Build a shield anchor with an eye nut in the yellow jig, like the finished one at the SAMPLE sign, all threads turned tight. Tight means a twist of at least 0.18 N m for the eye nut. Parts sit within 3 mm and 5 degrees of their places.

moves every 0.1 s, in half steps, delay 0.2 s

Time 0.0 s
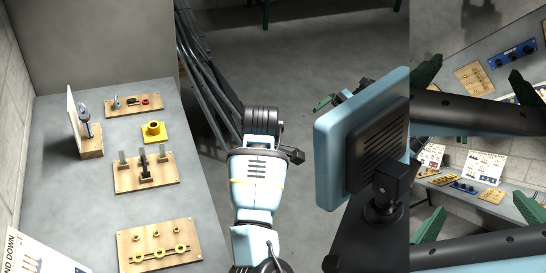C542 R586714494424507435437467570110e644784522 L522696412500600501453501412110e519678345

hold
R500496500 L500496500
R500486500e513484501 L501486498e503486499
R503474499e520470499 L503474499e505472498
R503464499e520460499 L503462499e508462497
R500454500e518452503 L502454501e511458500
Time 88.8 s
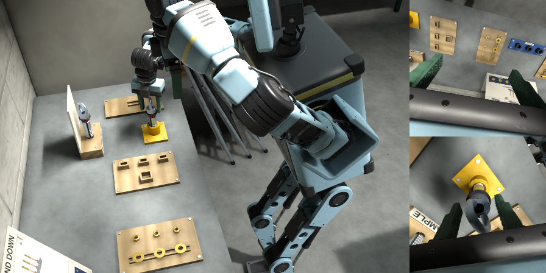C542 R443750562500600500597500478059e481696630 L475653466500600500523501403110e524636419

R500500500500482500500
R500500500500452500500
R500500500500426500500
R500500500503410499500e498492499
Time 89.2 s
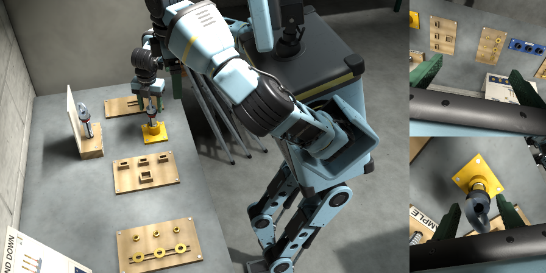C542 R443750562500600500599500488059e481696630 L475653466500600501523501403110e524636419

R500500500503400499500
R500500500500398500500
R500500500500400500500
R500500500500400500500
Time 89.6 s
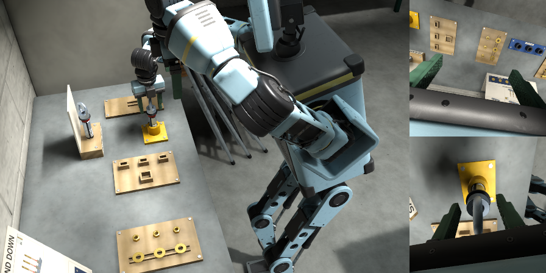C542 R443750562500600501584499554059e481695630 L475654466500600501523501403110e524636419

R500500500501398498500e500494500
R500500500501398498500
R500500500500398500500
R500500500500398500500
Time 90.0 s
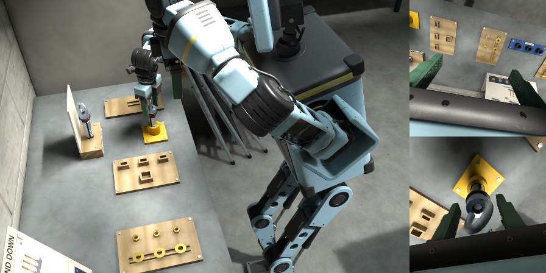C542 R443750562501600500523500597059e481694630 L475653466500600500523501403110e524635419

R500498500502398501500
R500500500502398501500
R500500500501400498500e500494500
R500500500501400498500
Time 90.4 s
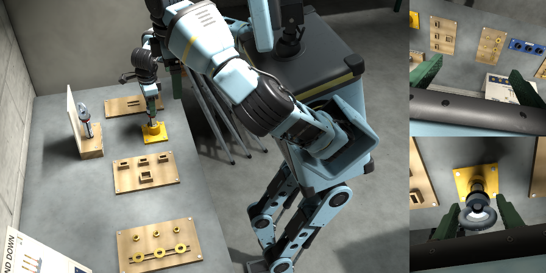C542 R443750562500600500449500586059e481695630 L475653466500600500523501403110e524636419

R500500500500398500500
R500502500500398500500
R500498500500398500500
R500498500501398498500e498492499
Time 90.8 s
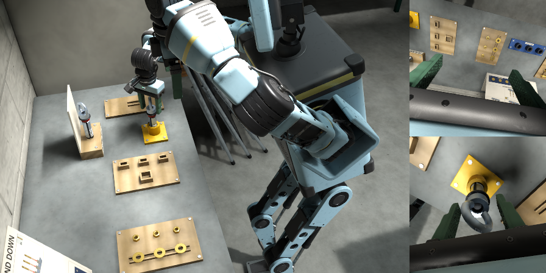C542 R444750562500600500404500527059e481695630 L475654466500600501523501403110e524635419

R500500500503410499500
R500500500500432500500
R500500500500456500500
R499500502500480500500
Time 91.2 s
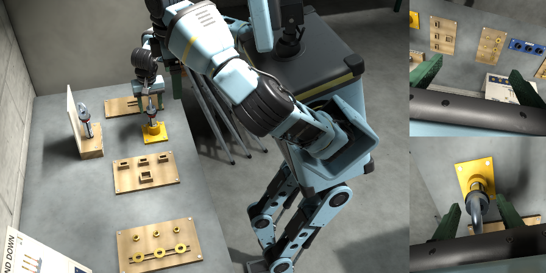C542 R443750562500600501409500459059e481694630 L475654466500600501523501403110e524636419

hold
hold
R500500500500500500460
R500500500500500500460
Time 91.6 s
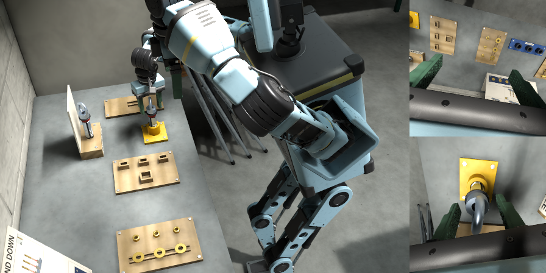C542 R443750562500600500416500446059e481694631 L475653466500600501523501403110e524636419

R500500500500500500460
R500500500500500500460
R500500500500500500468
hold
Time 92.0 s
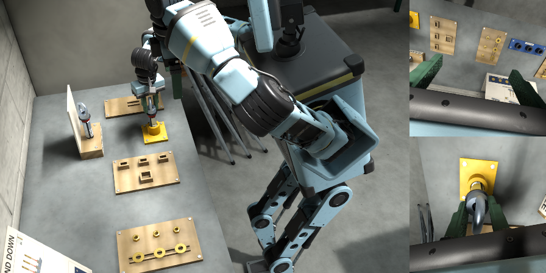C542 R443750562500600500416500446032e481694631 L475653466500600500523501403110e524636419

R500500500500518500500
R500502500500548500500
R500502500500574500500
R500502500500592500500
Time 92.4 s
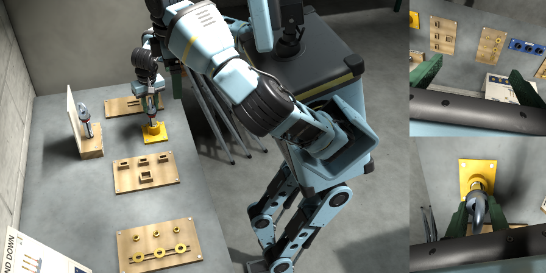C542 R443750562500600500408500461032e481694630 L475653466500600500523501403110e524636419

R500502500500598500500e500496500
R500502500499600502500
R498502499499602502500
R498502499499602502500
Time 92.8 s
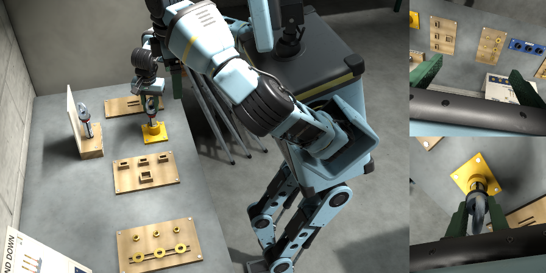C542 R444750562501600501405500531032e481694630 L475653466500600501523501403110e524635419

R498502499499602502500
R498502499499602504500e501498503
R498502499499602504500
R497502501499602504500
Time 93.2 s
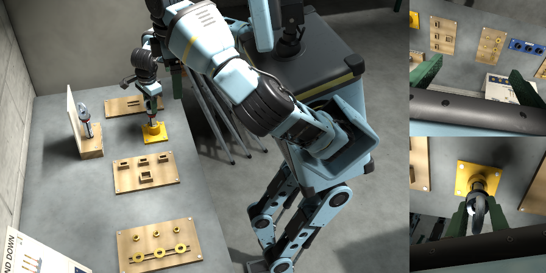C542 R444750562501600501453500588032e480694630 L475654466500600501523501403110e524636419

R496502500499602502500
R496502500499602502500e500498500
R497502501500604504500
R497502501500602504500
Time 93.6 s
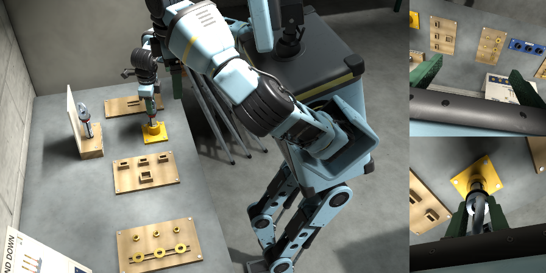C542 R444750562502600500527499596032e480695630 L475653466500600501523501403110e524636419

R497502501501602503500
R497502501499602502500
R497502501501602503500e500496500
R497502501501602503500
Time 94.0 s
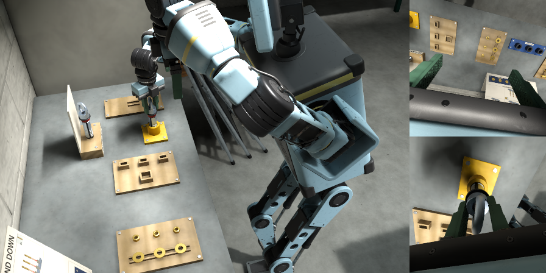C542 R444750561501600500586499551032e481696630 L475653466500600501523501403110e524636419

R497502503501592503500
R497502503501572503500
R499500504501544503500
R499500502501518503500
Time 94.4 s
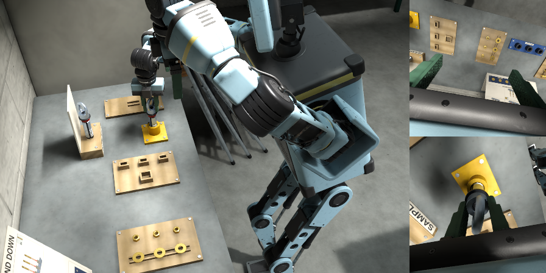C542 R444750561501600500599499487032e481695630 L475653466500600501523501403110e524636419

hold
hold
R497500501501500503527
hold
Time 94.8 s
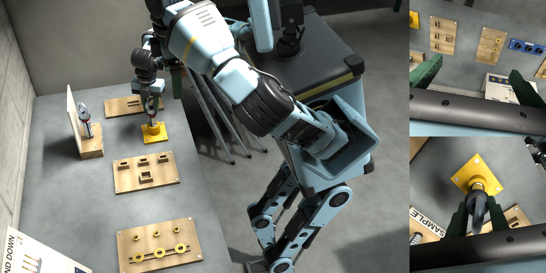C542 R444750561501600500598499479032e481696630 L475653466500600501523501403110e524636419

hold
hold
R500500500500494500500
R500500500501466498500
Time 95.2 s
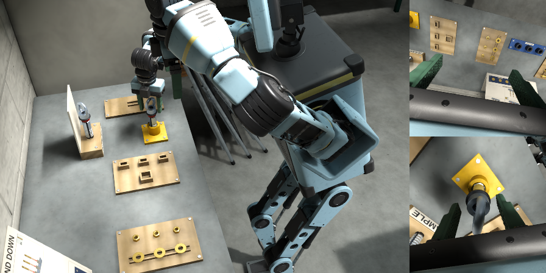C542 R443750562500600500598500478059e481696630 L475653466500600500523501403110e524636419

R500500500501432498500
R500502500500408500500e500494500
R502502501502396501500
R500500500502392501500
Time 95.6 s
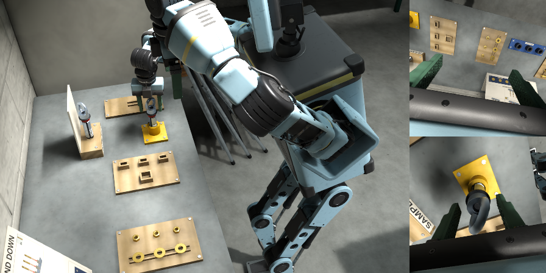C542 R443750562501600500597499523059e481695630 L475653466500600500523501403110e524636419

R500500500501388498500
R500500500501390498500
R500500500500390500500e500494500
R500500500500388500500
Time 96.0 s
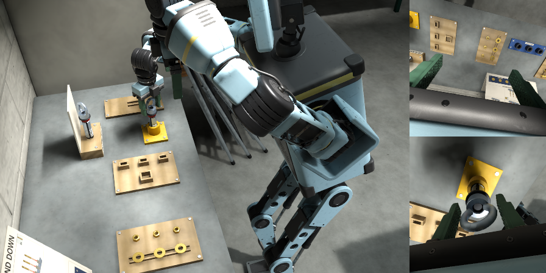C542 R443750562500600500550499587059e481695630 L475653466500600500523501403110e524636419

R500500500500390500500
R500500500503390499500
R500500500503390499500
R500500500500390500500e500494500
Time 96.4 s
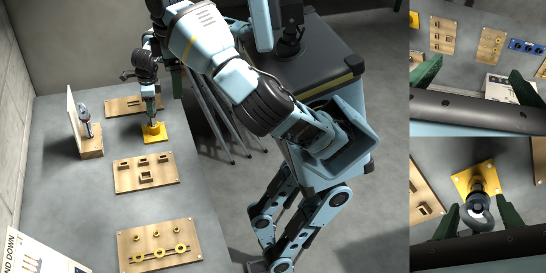C542 R443750562500600500469500595059e481695630 L475653466500600500523501403110e524636419

R500500500500388500500
R500500500501390498500
R500500500501390498500
R500500500500390500500
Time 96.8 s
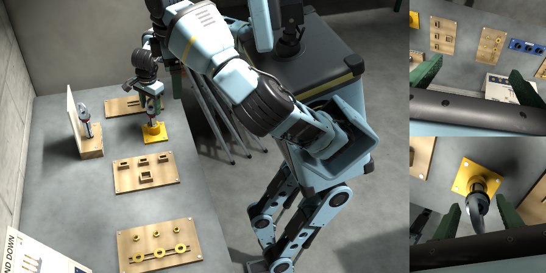C542 R443750562500600500409500542059e481694630 L475653466500600501523501403110e524636419

R500500500500388500500e500494500
R500500500501388498500
R500500500503390499500
R500502500502390501500
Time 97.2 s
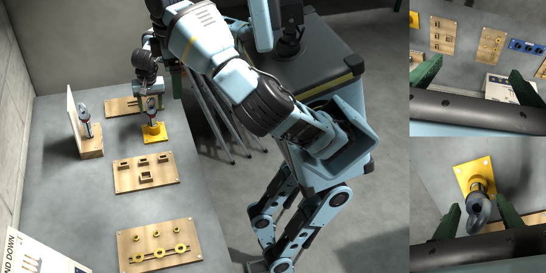C542 R443750562500600500408500461059e481694630 L475653466500600501523501403110e524636419

R500500500500390500500
R499500502501392498500e500494500
R500500500501390498500
R500500500501388498500
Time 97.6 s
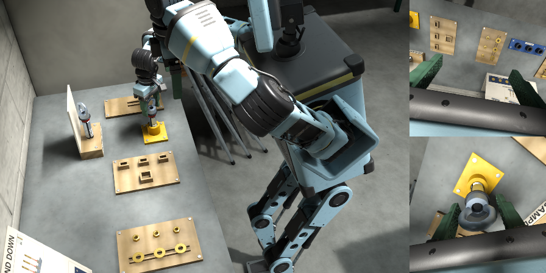C542 R443750562500600500466500406059e481694630 L475653466500600500523501403110e524636419

R500500500500392500500
R500500500500412500500
R500500500502436501500
R500500500502466501500
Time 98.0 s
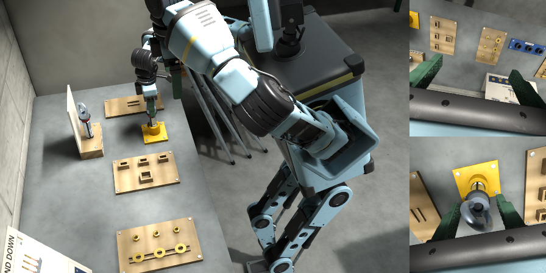C542 R443750562500600500540500408059e481694631 L475653466500600500523501403110e524636419

hold
hold
R500500500500500500460
R500500500500500500460
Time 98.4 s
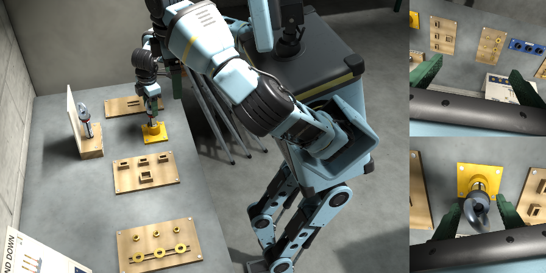C542 R443750562500600500554500416059e481694630 L475653466500600501523501403110e524636419

R500500500500500500460
R500500500500500500460
R500500500500500500490
R500500500500500500490
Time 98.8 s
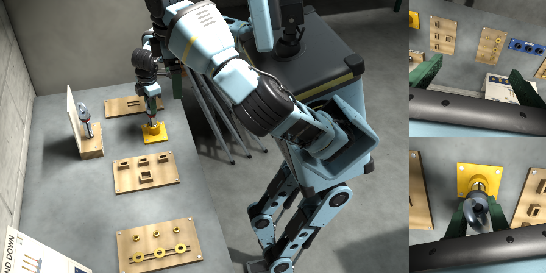C542 R443750562500600500554500416032e481694630 L475653466500600501523501403110e524636419

R500500500500506500490
R500500500500534500500e500494500
R500500500500566500500
R500502500498590499500
R500502500498602499500
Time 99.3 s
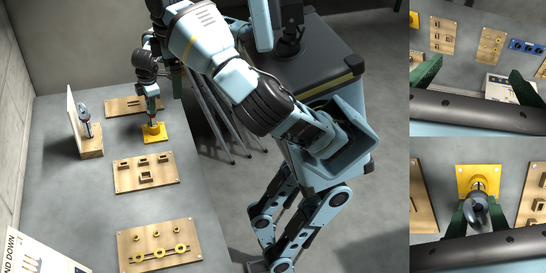C542 R443750562500600501531501405032e481694630 L475653466500600500523501403110e524635419

R500502500497608501500e501498503
R500500500497610501500
R500500500499610502500
R498500499499608502500
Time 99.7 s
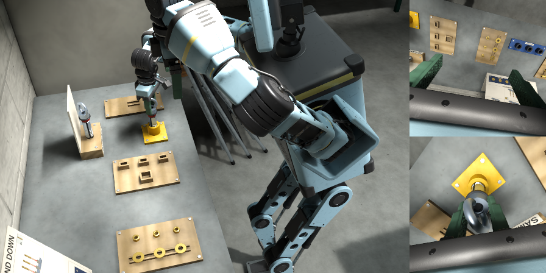C542 R444750562501600501454501411032e480694630 L475654466500600501523501403110e524636419

R498502499499608502500
R498502499499608504500e503496503
R498502499499608504500
R497500501499610504500
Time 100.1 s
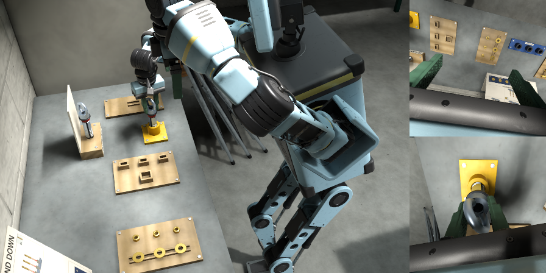C542 R444750562501600501404501471032e480694630 L475653466500600500523501403110e524636419

R497500501499610504500
R497500501499610504500
R498502499501608503500e500496500
R497502501501606503500
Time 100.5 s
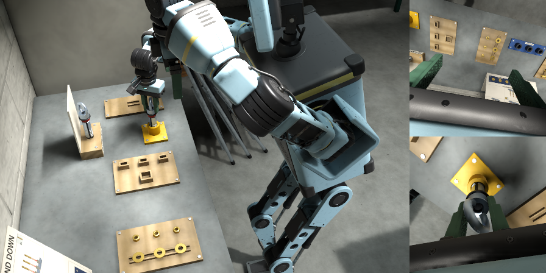C542 R444750562501600500414501550032e481695630 L475654466500600500523501403110e524636419

R497502501501596503500
R497502501501582503500
R497500501501562503500
R497500501501546503500
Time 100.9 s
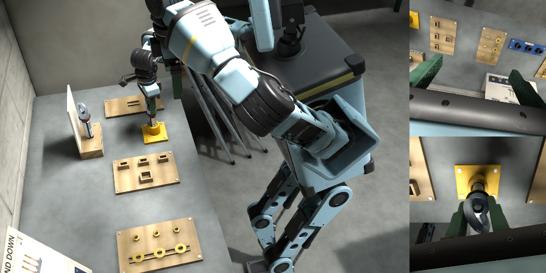C542 R444750562502600500467501595032e481695630 L475654466500600501523501403110e524635419

R497500501501538503500
R497500501501538503500
R497500501501540503500
R497500501501538503500e498494499
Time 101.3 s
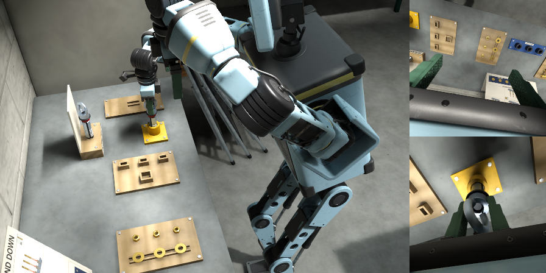C542 R444750562501600499499501600032e481695630 L475653466500600501523501403110e524635419

R497500501501524503500
hold
R499500502502506501500
hold
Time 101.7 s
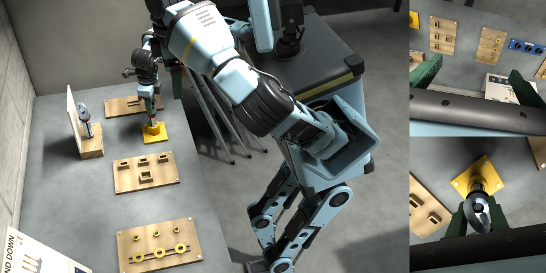C542 R444750562501600500514500599032e481695631 L475653466500600501523501403110e524636419

R499500502502502501500
R497500501502490501500
R497500501502480501500
R499500502502482501500
hold
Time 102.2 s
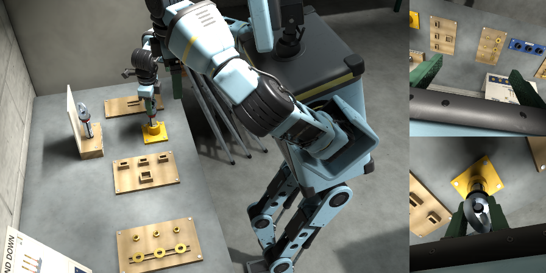C542 R444750562501600500508500600032e481695630 L475653466500600501523501403110e524636419

hold
R499500502502500501532
hold
hold
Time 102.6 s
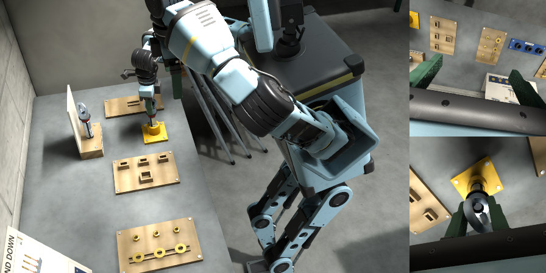C542 R443750562500600500505500600036e481695631 L475653466500600501523501403110e524636419

hold
R501500498500498500500
hold
R501498498
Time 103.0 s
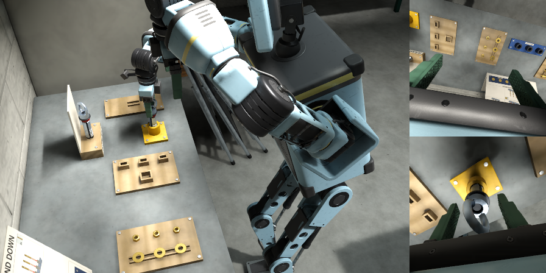C542 R443750562500600500504500600064e481695630 L475653466500600501523501403110e524636419

R500480500
R500458500
R501432498
R503414499
